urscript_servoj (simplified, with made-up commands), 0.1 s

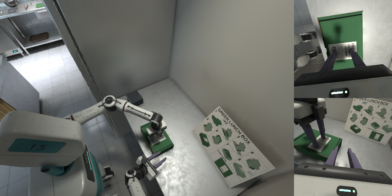R joints 118 31 -139 133 17 -63 122, 516 -111 130, 83 19 -53, 23 -97 1, 40. L joints 95 6 -100 59 98 -85 -39, 562 33 88, 1 0 -100, 100 -1 1, 57. Torso joints 401. Base. Camera 350 -320 1066, 25 57 -78, 89 -46 -4
right: servoj([2.0675, 0.5395, -2.4233, 2.3289, 0.2983, -1.1000, 2.1282])
right: rq_move(175)
left: servoj([1.6615, 0.1126, -1.7388, 1.0351, 1.7180, -1.4751, -0.6766])
left: rq_move(142)
set_torso([0.401])
set_base([0.000, 0.000, 0.0000])

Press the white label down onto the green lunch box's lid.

right: servoj([2.0687, 0.5396, -2.4230, 2.3305, 0.2990, -1.1012, 2.1281])
left: servoj([1.6700, 0.1125, -1.7306, 1.0329, 1.7239, -1.4905, -0.6793])
set_base([0.000, 0.000, -0.0002])
